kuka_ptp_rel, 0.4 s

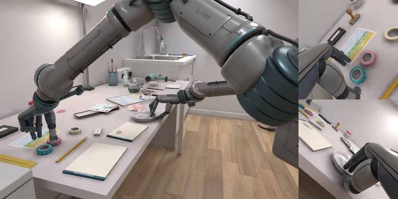R joints 77 8 87 56 -53 -21 -39, 665 173 20, 22 41 -88, 42 78 47, 14, tips 15 34 121, 21 64 123, 4 64 123, -12 65 120, -28 66 108. L joints 130 15 -47 89 -108 28 108, 503 607 52, -1 0 -100, -78 -63 1, 63, tips 15 -9 122, 24 -87 123, 6 -86 123, -8 -31 78, -18 -33 70. Torso joints 664. Camera -156 503 340, 91 -33 -27, -34 -94 1

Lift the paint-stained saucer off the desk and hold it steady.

R: PTP_REL {A1 -0.67, A2 -0.17, A3 0.40, A4 -0.46, A5 0.13, A6 -0.04, A7 -0.85}
R: GRIP(6.4)
R: SET_thumb({thumb_x 0.1, thumb_y 7.3, thumb_z -0.1})
R: SET_index({index_x 0.0, index_y -5.2, index_z -0.7})
R: SET_middle({middle_x 0.0, middle_y -7.4, middle_z 0.0})
R: SET_ring({ring_x 0.0, ring_y -5.9, ring_z 0.0})
R: SET_little({little_x -0.3, little_y -5.9, little_z -0.1})
L: PTP_REL {A1 -0.03, A2 -0.05, A3 0.00, A4 -0.01, A5 -0.02, A6 0.00, A7 0.06}
